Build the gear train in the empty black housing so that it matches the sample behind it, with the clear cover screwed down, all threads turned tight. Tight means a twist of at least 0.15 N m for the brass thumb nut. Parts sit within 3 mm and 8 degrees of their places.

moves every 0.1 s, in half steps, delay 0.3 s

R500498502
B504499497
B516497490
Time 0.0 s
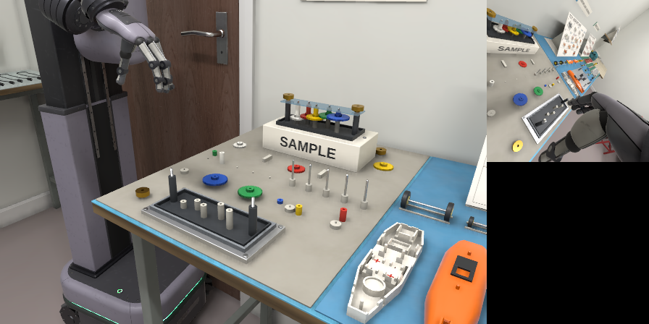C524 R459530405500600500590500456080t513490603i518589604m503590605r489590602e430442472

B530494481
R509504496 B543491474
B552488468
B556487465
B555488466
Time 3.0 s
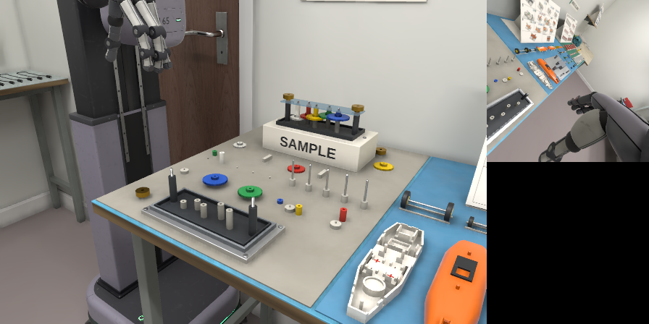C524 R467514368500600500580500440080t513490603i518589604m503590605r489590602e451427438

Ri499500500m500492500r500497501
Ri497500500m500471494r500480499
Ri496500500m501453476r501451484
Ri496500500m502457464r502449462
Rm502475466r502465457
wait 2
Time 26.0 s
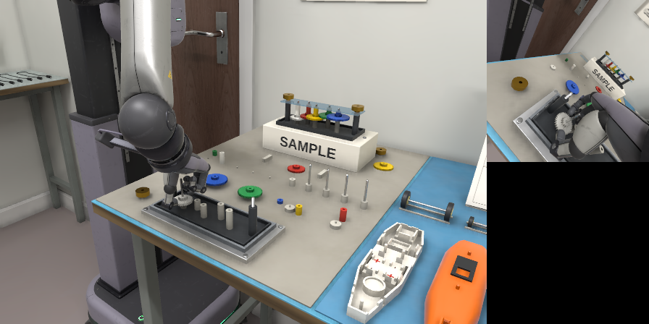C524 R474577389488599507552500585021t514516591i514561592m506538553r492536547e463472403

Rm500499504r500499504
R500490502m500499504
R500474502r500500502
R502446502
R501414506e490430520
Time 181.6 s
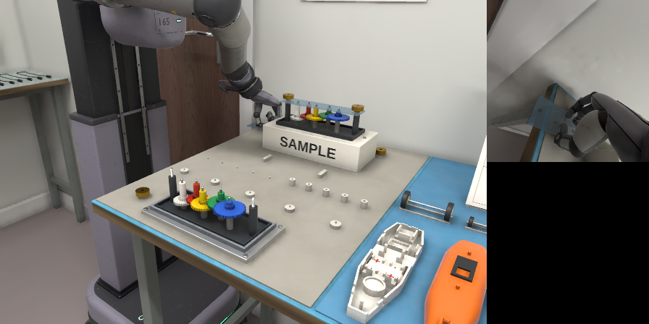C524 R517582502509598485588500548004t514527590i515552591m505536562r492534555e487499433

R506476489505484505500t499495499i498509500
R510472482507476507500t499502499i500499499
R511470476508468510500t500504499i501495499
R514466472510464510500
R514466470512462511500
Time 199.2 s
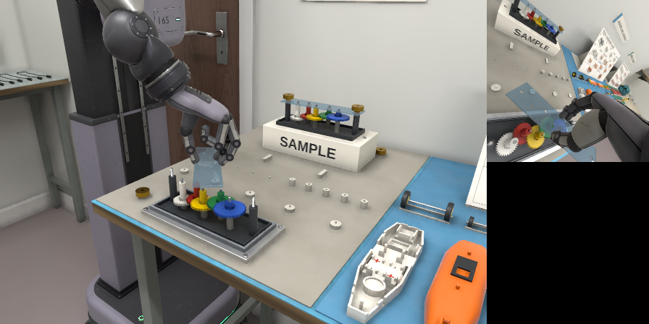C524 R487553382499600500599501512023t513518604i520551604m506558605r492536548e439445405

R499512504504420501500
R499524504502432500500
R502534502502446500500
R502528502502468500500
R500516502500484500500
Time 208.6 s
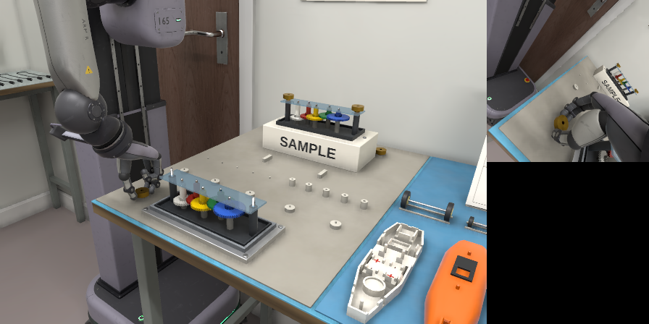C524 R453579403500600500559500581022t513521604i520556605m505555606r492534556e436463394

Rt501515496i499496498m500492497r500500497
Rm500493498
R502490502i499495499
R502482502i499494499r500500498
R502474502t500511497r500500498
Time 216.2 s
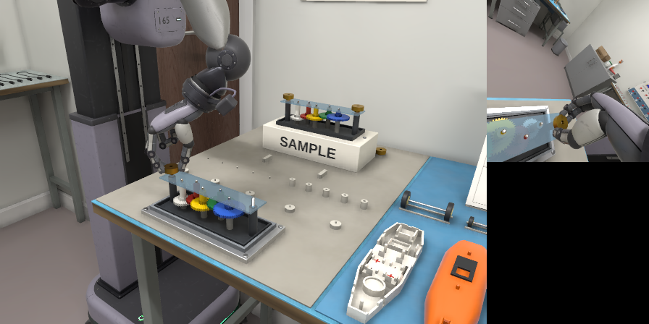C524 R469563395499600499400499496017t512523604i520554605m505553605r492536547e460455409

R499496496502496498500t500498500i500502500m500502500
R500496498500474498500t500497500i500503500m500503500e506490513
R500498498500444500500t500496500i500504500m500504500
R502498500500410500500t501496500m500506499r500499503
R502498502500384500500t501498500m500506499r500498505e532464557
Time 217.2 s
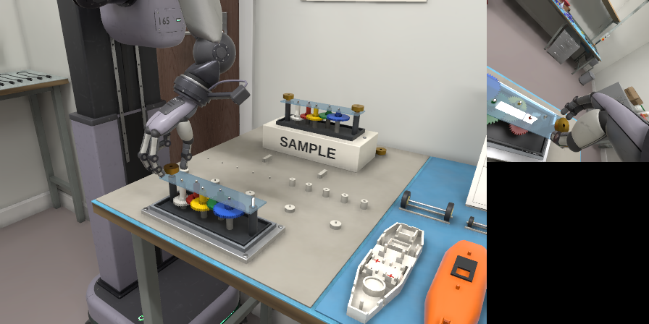C524 R469563393500600500422500437030t513517604i520559605m505561605r492534551e464449417

R501500506502380500500
R503500505502374498500
R505500507502368498500
R505500507501364496500
R505498507501360496500
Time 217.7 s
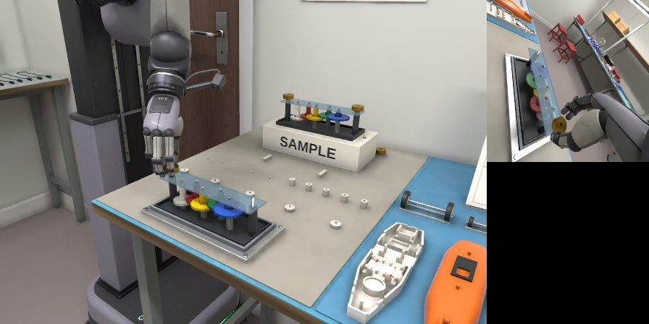C524 R469562394499600500501500400031t513517604i520560605m505561605r492534555e465445422

R501498504499368496500
R500498502498386498500
R498498502498404500500
R498498502498416500500
R498498500498424500500e399530472
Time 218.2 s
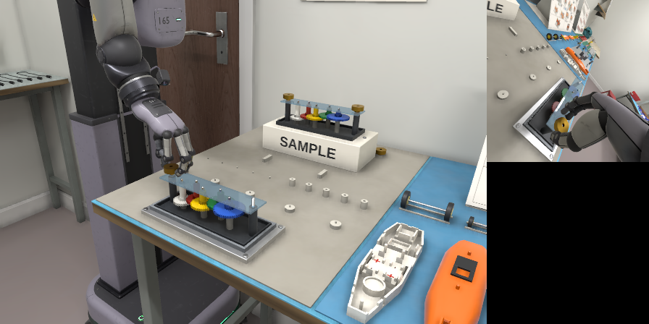C524 R470562395500600501583501444031t513517604i520560605m505561605r492534555e443445406

R499500496496432499500e468516488
R499500496496436499500e548500503
R500500500498436502500
R501500506500428502500
R499500506502406502500
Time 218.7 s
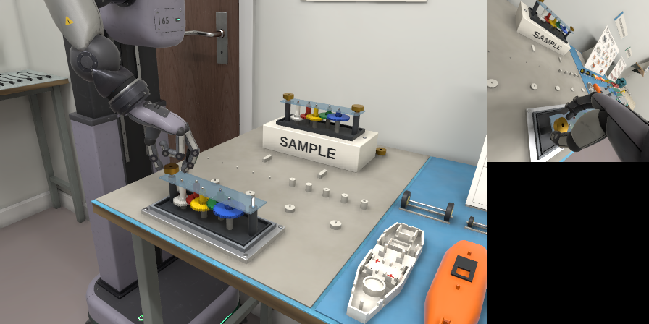C524 R469562395501600500600499502031t513517604i520560605m505561605r492534555e423449400

R497500504502388500500
R497500504502390502500
R497500504502408502500
R497500504500442502500
hold
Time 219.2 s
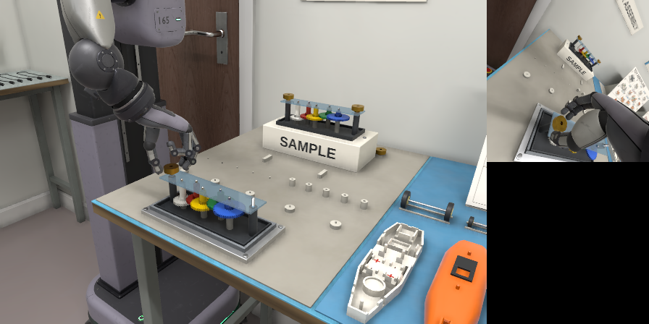C524 R470562394501600499582500558031t513517604i520560605m505561605r492534555e443450403

hold
Rt500505500i500496500m500495500
hold
R502498502m500495500
Rt500504500i500496500m500495500
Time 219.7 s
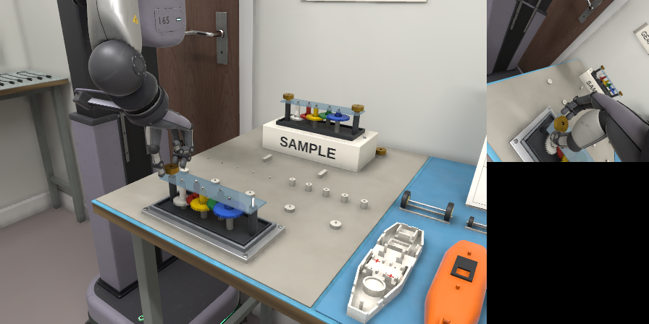C524 R469563395500600500551500586031t513517604i520560605m505561605r492534555e452453405

Rt500499500i500496500m500495500
Rm500499500
Rt500504499i499500500m500498499
Rt501512497i499498499m500495498r500500498
Rt501516496i499495498m500492497
Ri499493498r500500498
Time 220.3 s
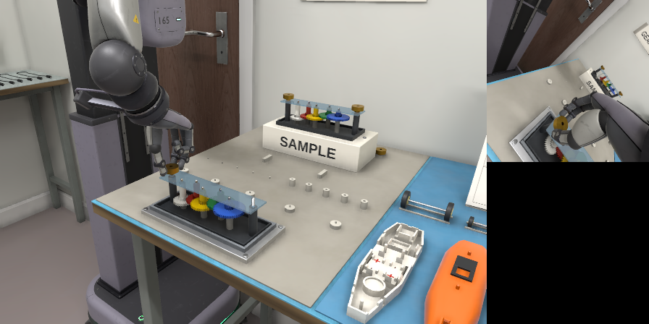C524 R469562395500600500551500586022t513520605i521554605m505555606r492534555e452453405

Rr500500498
Rt501514496i499493498m500492497r500500498
Ri499493498r500500498
R500500502t501515496r500500498
R500500502500508500500r500500498e487500493
R500500502500530500500t501516495m499492496r500500498
R500500502500560500500i499492498r500500498
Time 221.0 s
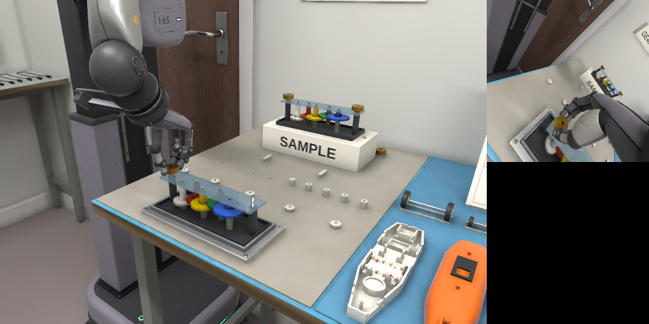C524 R469563395500600500551500586018t513523604i520554605m505554605r492534551e452453405

R502500502500592500500r500501498
R502498502500612500500e407476484
R502498502500610500500
R502498500500602498500
R502498500500590500500m500493498r500501499e360514477
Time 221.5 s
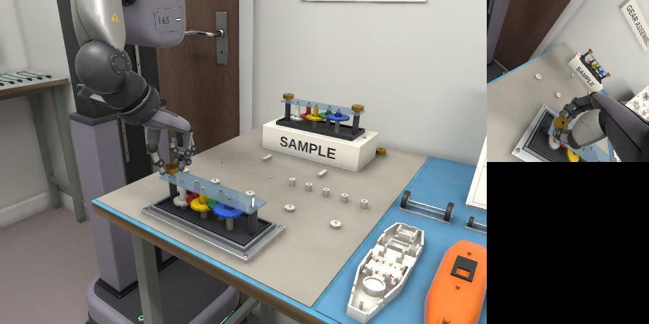C524 R469563394500600499579500562017t512523604i521554605m505553605r492535548e446451403

R501498504502576500500
R501500506504562501500e478500500
R503500505502556500500
R502500502500556502500
R502500500500566502500
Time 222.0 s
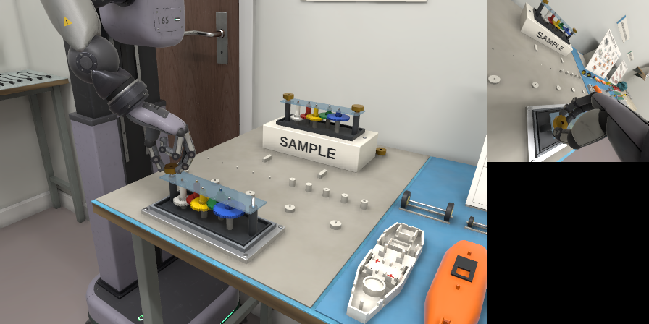C524 R469563394501600500600499498017t513524604i521554605m505553605r492536547e421450399

R502500498500588502500
R502500498498612500500
R500500498498626502500t504516495
R500500498498632502500
R500500498498634502500
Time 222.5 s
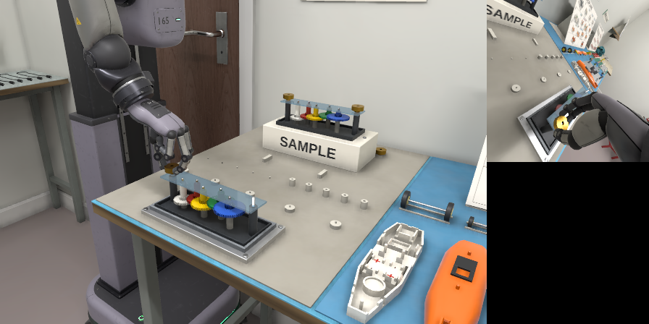C524 R470563395500600501587501450017t511523604i521553605m504553605r492536547e435446403

R500500498498632502500e601502577
R500500500498628502500
R502500500496624499500e565506562
R504500501496624497500e528512516
R504500501498626498500
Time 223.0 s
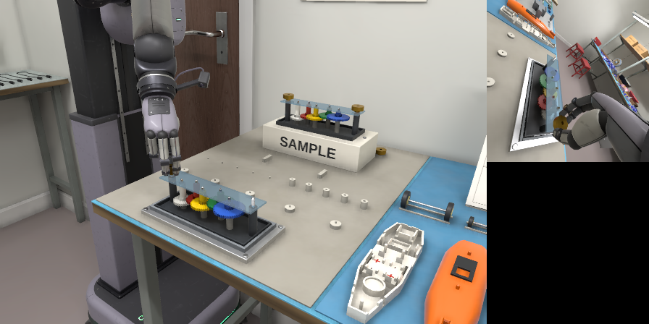C524 R469563394499600501511501401017t512523604i521553605m504552605r492536547e459445416

R502500500500628498500
R502500500502632500500
R502500500502634500500
R502500500502634500500
R500500500500620500500t505517495i498493497
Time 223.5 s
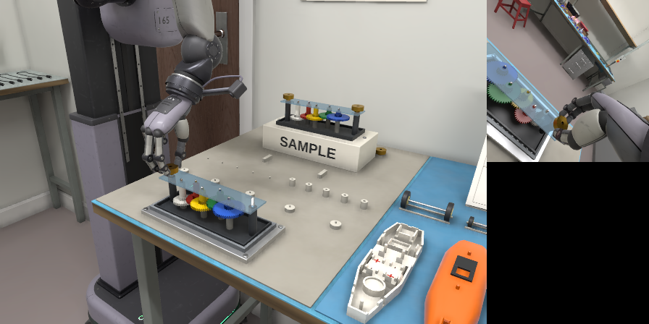C524 R469563394501600500428500430017t512523604i521553605m504552605r492536547e465447419

R500500500500600502500
R500500500500566502500
hold
hold
hold
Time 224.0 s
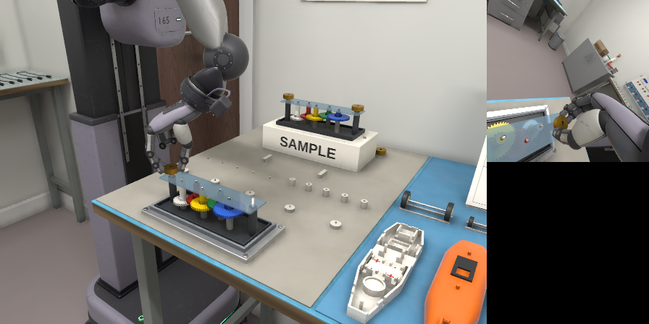C524 R469563394500600500400500508017t513523604i520554605m504552605r492536547e458455407

hold
Rt501509498i499495499m500497499
Rt500501500i500499500m500499500
R500498500t500499500i500501500m500501500
Rt500498500i500503500m500503500
Rt501497500i500504500m500504500
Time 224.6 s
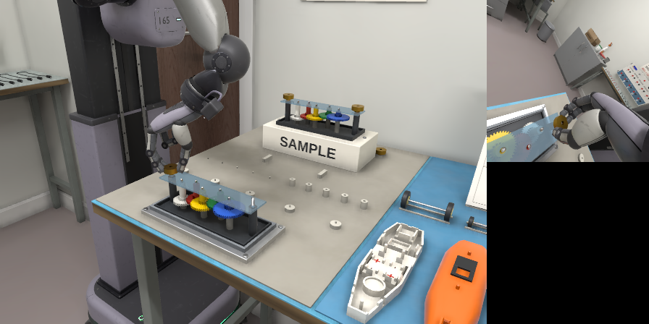C524 R469563394500600500402500517017t513523604i520554605m504552605r492536547e457456406

Rt501497500i500504500m500504500
Ri500501500
R500498502t500499500i500501500m500504500r500499503
Rt499499500m501503500r500499504
Ri500501500r500499504
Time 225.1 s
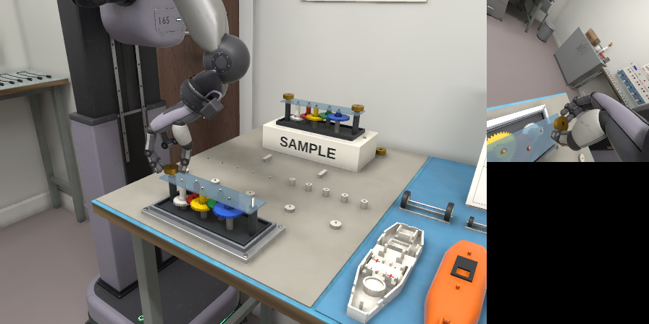C524 R469563394500600500402500517025t513519604i520558605m504557605r492536547e457456406

Ri500501500r500499505
Rr500499504
R500498502500488500500r500499504
R500498502500462500500
R502498502500430500500e523478531
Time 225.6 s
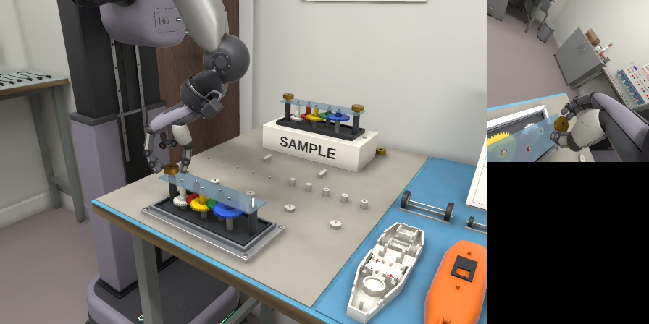C524 R469563394500600500402500517029t513518604i520560605m505560605r492535552e457456406

R502498502500396500500
R502498502498374500500i500501500
R502498502500362500500
R502498502500364500500
R503498505500370500500e540468575
